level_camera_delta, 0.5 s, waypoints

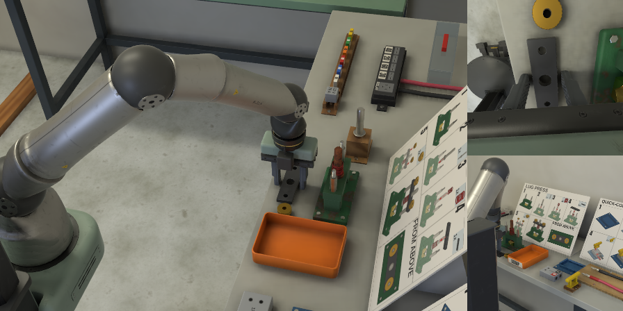R 36 1120 1046, 0 100 0, 96 0 -29, 46. Base. Camera 1132, -5 70 71, 100 8 0

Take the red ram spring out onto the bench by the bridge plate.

R502437496469447495500
